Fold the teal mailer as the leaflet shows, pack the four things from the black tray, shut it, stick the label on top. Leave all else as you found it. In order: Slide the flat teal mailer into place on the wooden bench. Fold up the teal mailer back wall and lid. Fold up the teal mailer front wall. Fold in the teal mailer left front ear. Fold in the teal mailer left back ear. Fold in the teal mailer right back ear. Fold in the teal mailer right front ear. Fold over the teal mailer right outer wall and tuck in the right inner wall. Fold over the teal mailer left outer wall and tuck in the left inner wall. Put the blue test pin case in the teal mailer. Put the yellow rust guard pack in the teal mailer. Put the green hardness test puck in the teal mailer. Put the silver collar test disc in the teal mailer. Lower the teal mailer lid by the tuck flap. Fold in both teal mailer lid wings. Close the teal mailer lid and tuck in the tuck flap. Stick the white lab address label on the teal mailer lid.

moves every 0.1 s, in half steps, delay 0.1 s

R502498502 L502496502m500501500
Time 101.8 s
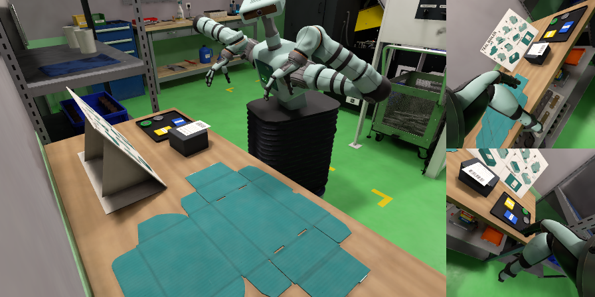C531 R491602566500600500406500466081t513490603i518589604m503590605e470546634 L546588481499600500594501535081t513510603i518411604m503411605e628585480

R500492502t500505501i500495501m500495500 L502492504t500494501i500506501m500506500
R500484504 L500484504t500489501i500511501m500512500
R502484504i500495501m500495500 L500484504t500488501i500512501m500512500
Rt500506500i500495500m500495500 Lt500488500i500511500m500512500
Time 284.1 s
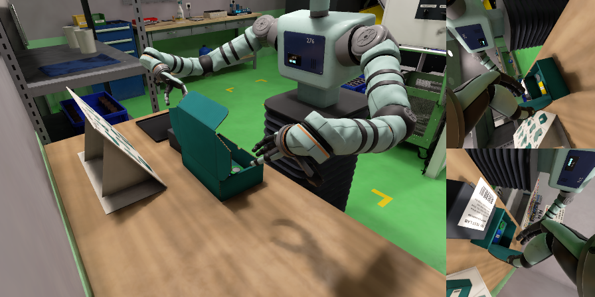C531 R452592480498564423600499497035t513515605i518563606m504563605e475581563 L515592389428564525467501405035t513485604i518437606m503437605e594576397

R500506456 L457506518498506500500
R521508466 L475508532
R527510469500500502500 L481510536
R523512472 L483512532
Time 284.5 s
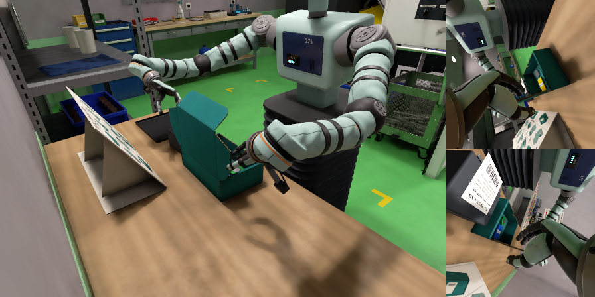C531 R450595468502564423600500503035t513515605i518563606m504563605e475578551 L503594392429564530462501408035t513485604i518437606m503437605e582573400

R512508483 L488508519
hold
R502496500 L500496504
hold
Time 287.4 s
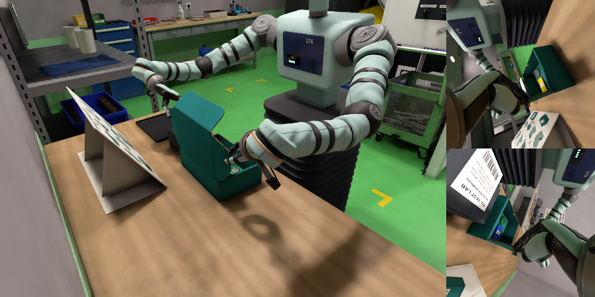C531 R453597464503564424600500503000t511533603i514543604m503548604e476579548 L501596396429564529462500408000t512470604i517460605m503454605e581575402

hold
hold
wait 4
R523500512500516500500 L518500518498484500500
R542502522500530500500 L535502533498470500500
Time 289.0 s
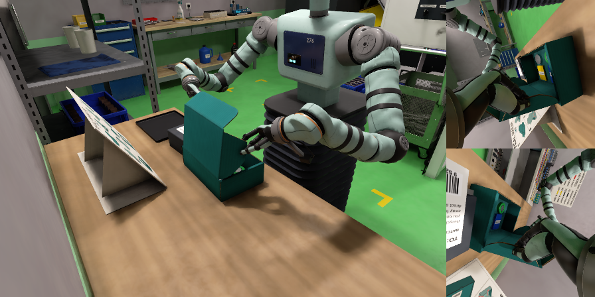C531 R471599468461556426589500454000t511533603i514543604m504545604e492602569 L510599411418556489513499401000t513469604i517460605m503457603e609601412

R538510474485528509500t504520491i502486493 L488514545498474516500
R538518478485522511500 L494520543496476518500
R536536497483512512500 L509538533494486521500i498517491m500502499
R534556515483502514500t501518491 L525556526494498521500e540546587
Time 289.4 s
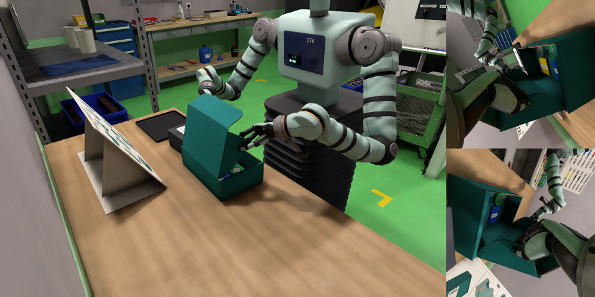C531 R479602464444544430578500438000t514535603i518545605m504545604e505613567 L509602420415544472531500405000t514468603i517458605m504458603e613613426

R526562522485498513500 L528562519494502519500e539534579
R518558518489496511500 L523556514495504514500e532522561
R511536509 L513534507497504508500e517510535
R504514502498498500500 L504512504e505502512
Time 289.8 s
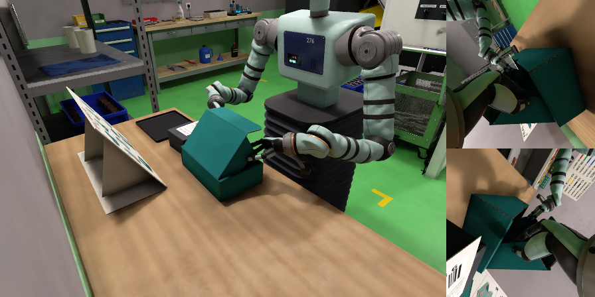C531 R483614468441531425578500438000t514535603i519545605m504545604e520620575 L515614423410531471531500405000t513468603i518458605m503458603e621621443

hold
Rt500517492
Rt500513495i498488495m500497499
Rt500504499i499496499m500499500
R504500500t500499500i500501500m500501500
Rt500499500m500501500 Lt502481492m500501500
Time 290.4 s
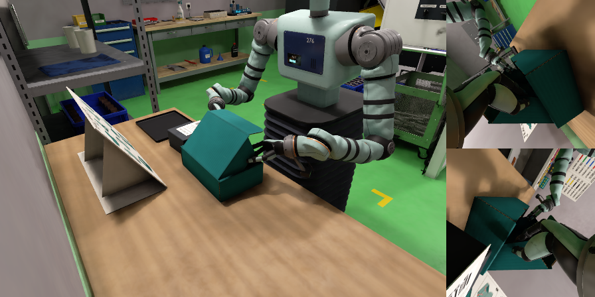C531 R484614468441530425579499438000t513534603i519546606m504546604e521620576 L515614423409530471530499405000t513468603i518458605m503458603e622621445

Rt500499500i500502500m500502500
Rt501499500i500502500m500503500
Rt500495500i500507500m500506500
R500498500t500486500i500512500m500512501
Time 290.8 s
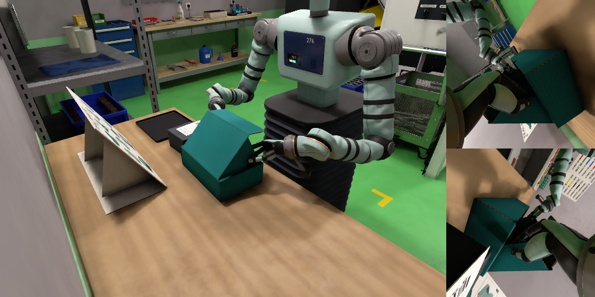C531 R484615468441531425579499438004t513531604i519548606m504548604e521620576 L515614423409530471530499405000t513468603i518458605m503457604e622621445

Rt500478500i499517500m500517501
Rt500474500i499518500m499518501
Rt500480500i499518499m499519500
Rt499484500i500518499m500519500
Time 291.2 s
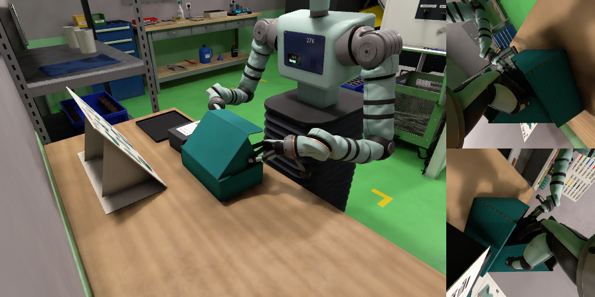C531 R484615468442531425579500438047t513508604i518567606m504567605e521620576 L515614423409530471530500405000t513468603i518458605m503457604e622621445

Rt500488500i500514500m500517500
Rt500492500m500510500
Ri500505500
Rt500498500
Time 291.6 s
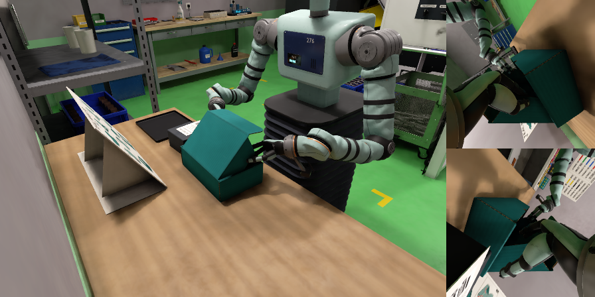C531 R484615468442531425579500438079t513493604i518584605m504586605e521620576 L515614423409530471530499405000t513468603i518458605m503457604e622621445

hold
R504498504
R513496511
R537492531e532508525
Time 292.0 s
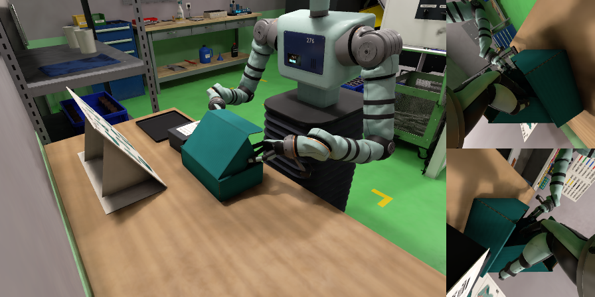C531 R485615468442531425579500438081t513492604i518586605m503586605e521620576 L515614423409530471530499405000t513468603i518458605m503457604e622621445

R553486553e548506546 Li497519490
R527474574500500498500e524490564
R489462581501502494500e489476571
R475458557506506473500e464476540
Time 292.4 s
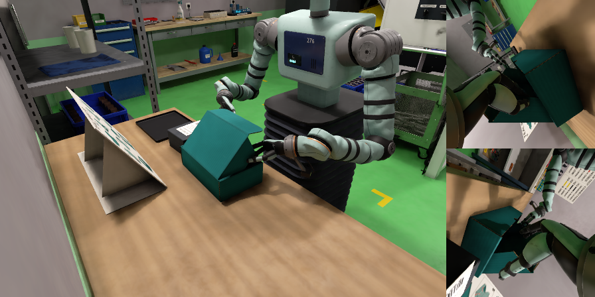C531 R491611481442532425578499438081t513492604i518586605m503586605e528620586 L515614423409530471530500405000t513468603i518458605m503457604e622621444

R476454524508510453500
R482452500511514441500
R487452489512516435500
R487452487512516431500e429476466
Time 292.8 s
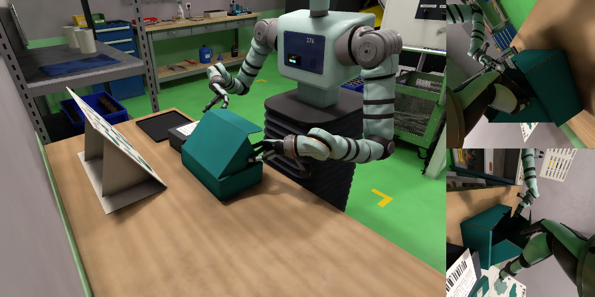C531 R487602485452557433568476431081t513492604i518586605m503586605e517615589 L515614423409530471530499405000t512468603i518458605m503457604e622621444

R487454487512516431500e431470468
R487454487512516431500e431464474
R487454487512516433500i499503499e437462476
R490458483512520437500e446464477
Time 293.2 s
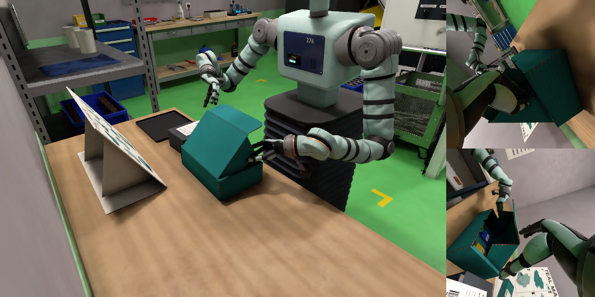C531 R484593483482581444539454420081t513492604i518585606m503586605e501608583 L515614423409530471530499405000t512468603i518458605m503457604e622621444

R494462478515524444500e451464474
R505468469521532462500e454462462
R516472458526540479500e453458444
R523474450529546491500e449450424 L500500502t503482493
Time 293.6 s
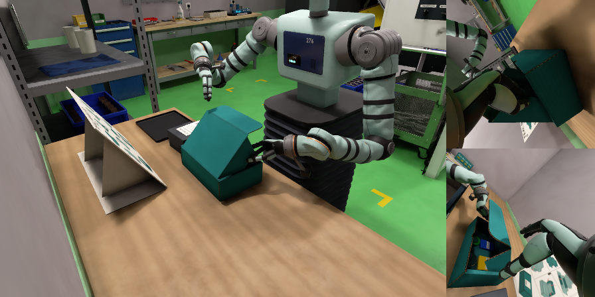C531 R485586477503591459504458409081t513492604i518587605m503586605e490600576 L515614423409530471530499405000t512468603i518458605m503457604e622621444

R525476445530548495500e449440408
R525478445529546493500e456432398
R523482446527546487500e468430396
R521490450520540476500e486446413
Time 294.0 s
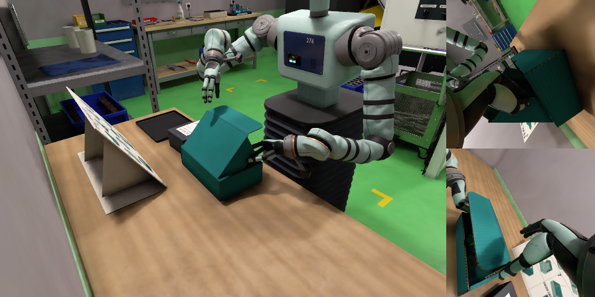C531 R490582465497598481469481407081t513492604i518587605m503586605e479586556 L515614423409530471530500405000t512468603i518458605m503457604e622621445

R522500452515534464500e500468432
R522508456510532457500
R520512456506532453500
R520514456506530451500
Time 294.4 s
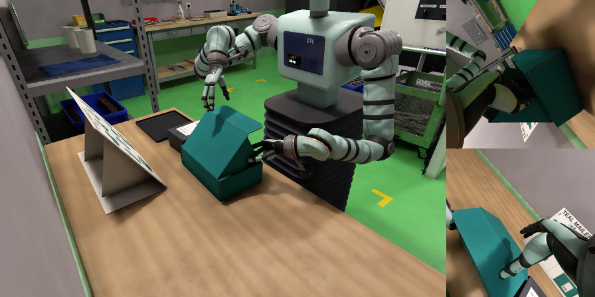C531 R495583454522597491443505418081t513492604i518587605m503586605e478578540 L515614423409530471530500405000t512468603i518458605m503457604e622621445

R520516458506528453500
R515522466502524462500
R512532477501518472500
R507540489501510486500e522536498 Lt504483493i497520489
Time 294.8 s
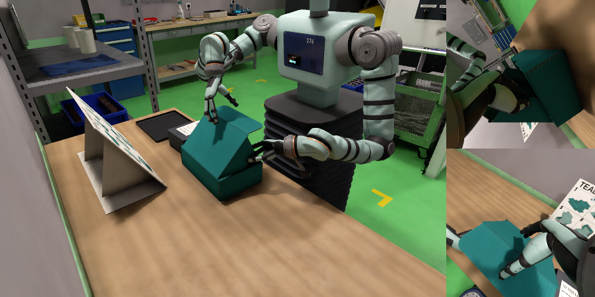C531 R500588445550586488433529431081t513492604i518587605m503586605e481578533 L515614423409530471530500405000t512468603i518458605m503457604e622621445

R502542500500504496500
R500526502
R500508502
hold
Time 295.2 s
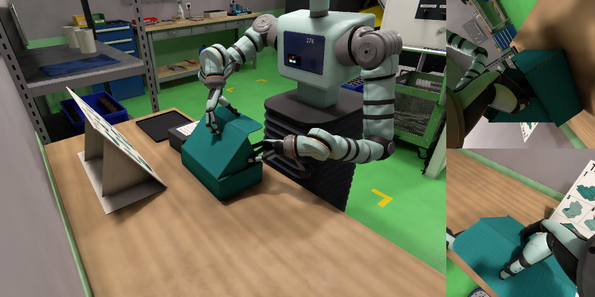C531 R500596444553584486432532433081t513492604i518587605m503586605e484584533 L515614423409530471530500405000t513468603i518458605m503457604e622621445

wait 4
R498498502
hold
hold
hold
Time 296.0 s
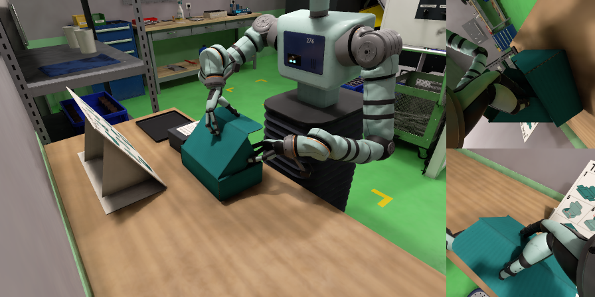C531 R500596444553584486432532433081t513492604i518587605m503586605e485584533 L515614423409530471530500405000t513468603i518458605m503457604e622621445

L500498502500500500500
hold
L500498502
hold
L500498502500500500500
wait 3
Lt502488496i498515493
Lt501496499i499504498m500501500
L500500502500500498500t500501500i500499500m500499500
Lt500501500i501499500m500498500
Lt500502500i501499500m500498500
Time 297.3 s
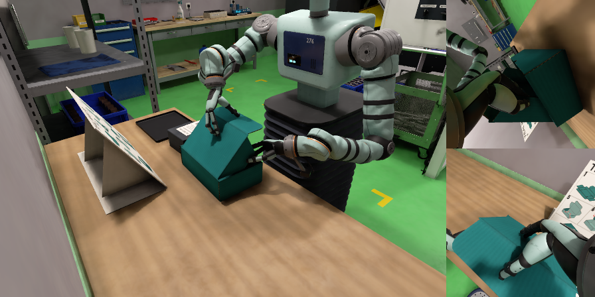C531 R500596444553584486432532433081t513492604i518587605m503586605e484584533 L515614423409530471531500405000t513469604i518457606m503457604e622621445

Lt501502500i500498500m500497500
R502498502 Lt501507500i500491499m500492500
Lt500513501i500485500m500487501
Li500485500m500487501
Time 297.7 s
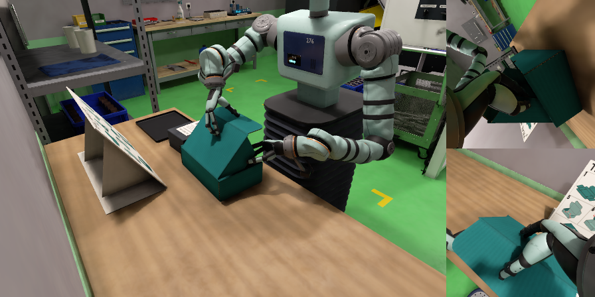C531 R500596444553584486432532433081t513492604i518587605m503586605e485584533 L515615423409530471531500405007t513472604i518454605m503452604e622621445

Lt500506500
Rt500501500 Lt500501500i499496500
hold
hold
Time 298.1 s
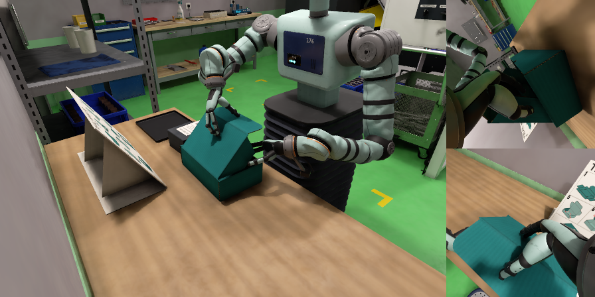C531 R500596444553584486432532433081t513492604i518587605m503586605e485584533 L515615423409530471531500405030t513482604i518439605m503440605e622621445

R500498502 L504496504
R500500502 L515496511
Rt499500500 L543492528
L567484532
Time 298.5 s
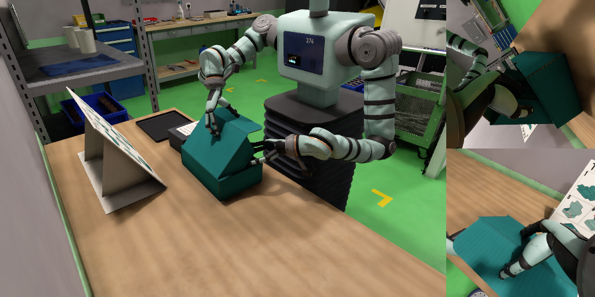C531 R500596444553584486432532433081t513492604i518587605m504586605e485585533 L517614424409531471531500405030t513482604i517439605m503440605e623621446

L576474499502502498500e562486498
L565468462507502493500
L527476445520500482500
L489486443535500469500
